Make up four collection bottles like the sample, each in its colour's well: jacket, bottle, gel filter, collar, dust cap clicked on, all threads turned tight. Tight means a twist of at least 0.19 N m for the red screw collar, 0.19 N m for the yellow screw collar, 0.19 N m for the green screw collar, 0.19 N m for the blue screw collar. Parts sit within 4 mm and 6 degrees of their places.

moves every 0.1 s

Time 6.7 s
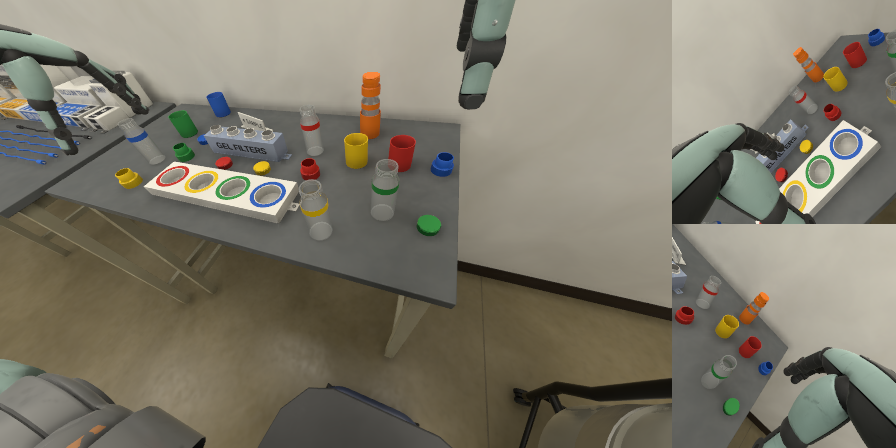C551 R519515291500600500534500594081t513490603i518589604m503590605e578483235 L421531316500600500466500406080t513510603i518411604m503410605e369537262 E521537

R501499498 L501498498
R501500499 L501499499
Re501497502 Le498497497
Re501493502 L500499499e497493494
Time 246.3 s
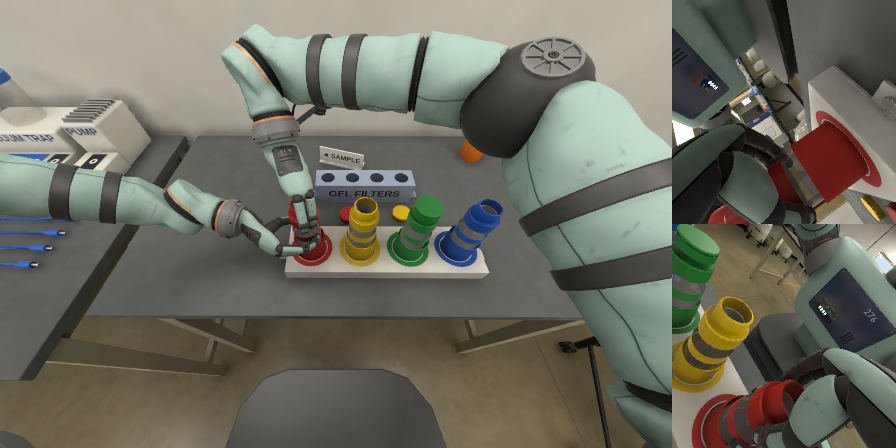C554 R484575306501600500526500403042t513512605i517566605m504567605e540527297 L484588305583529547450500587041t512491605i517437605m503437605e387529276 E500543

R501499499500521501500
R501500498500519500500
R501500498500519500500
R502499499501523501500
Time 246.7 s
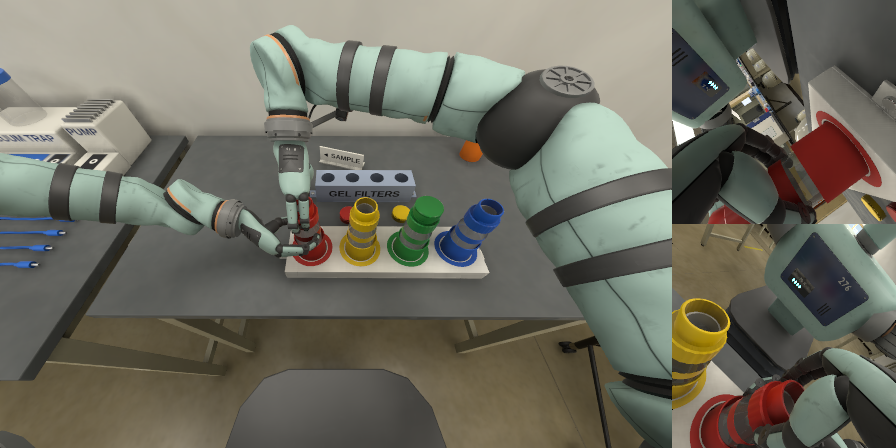C554 R484575306501600499495499400042t513512605i517566605m504567605e548533299 L484588305583529547450500587041t512491605i517437605m503437605e387529276 E500543

R502500499501537500500e534518504
R502500498500546500500
R502499498500535501500
R501499499500520501500
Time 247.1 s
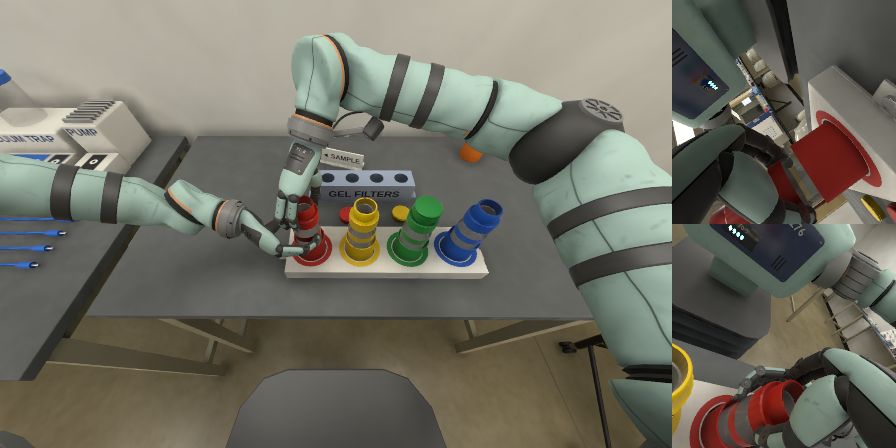C554 R484576305500600500443500418042t512512604i517566605m504567605e562540301 L484589305583529547451500587041t512491605i517437605m503437605e386529276 E500543

R500499499500513500500
R500499499500500500500
hold
hold
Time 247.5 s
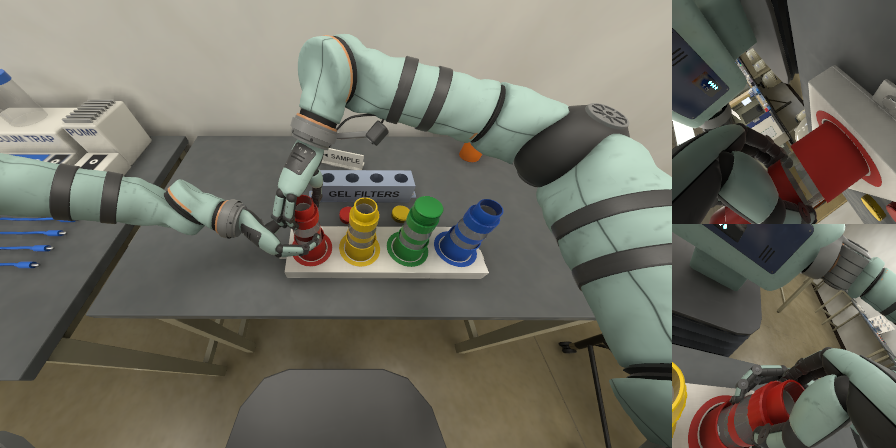C554 R484576305500600500438500421043t513512605i517566605m504567605e564541301 L484588305583529547450500587041t512491605i517437605m503437605e387529276 E500543

hold
hold
Rt501527494i500483497m500491498
R501498498t500513498i500492499m500495499
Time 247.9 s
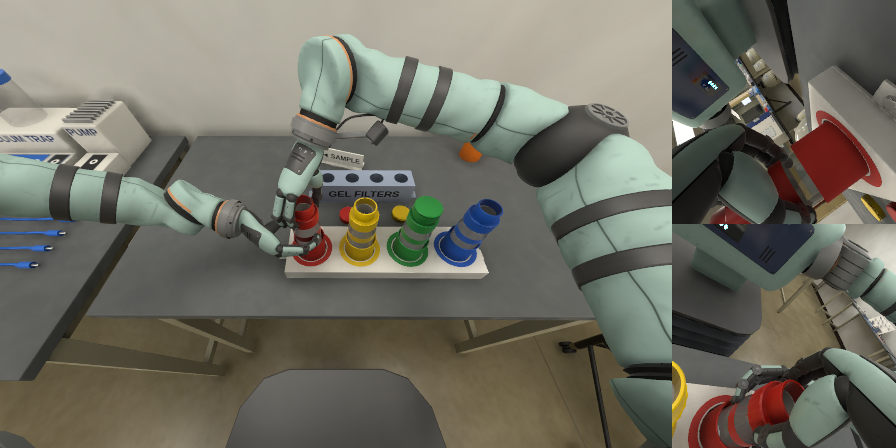C554 R484576305500600500438500421043t513512605i517566605m503567605e564541301 L484588305583529548450500587041t512491605i517437605m503437605e387529276 E500543

Rt500499500i499500500m501500500
R501498499i500501500m500501500
R501498499t500499500i500502500m500502500
Rt500499500i500502500m500502500
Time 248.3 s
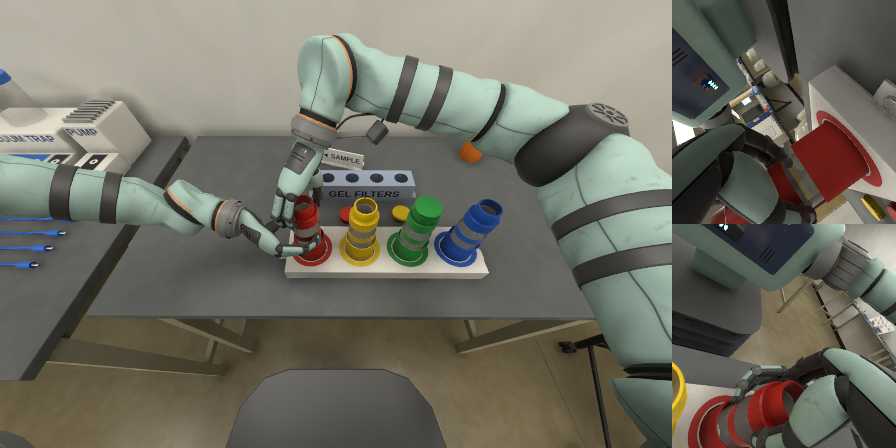C554 R484575305500600500439500421048t513509605i517569605m503569605e563541301 L484588305583529547450500587041t512491605i517437605m503437605e387529276 E500543

R501498499500497500500t500497500i500503500m500503500
R501499499500481500500t500493500i500507500m500507500
R501500499501464500500t500495500m500505500 L501499499
R500500499501453500500i501503500
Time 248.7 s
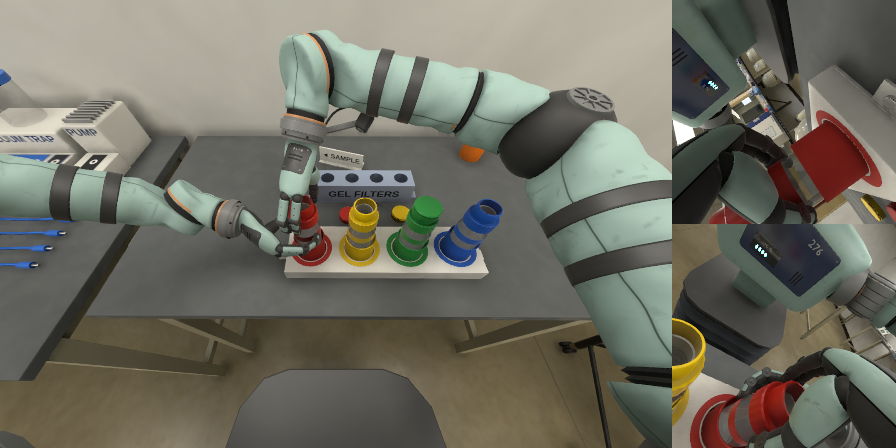C554 R484576306500600500472500404059t513504605i517575605m504575605e556537300 L484589305583529547450500587041t513491605i517437605m503437605e386529276 E500543

R500499499500447500500
R501498499500446500500
R501498499501446500500t500501500
R501498499501445500500
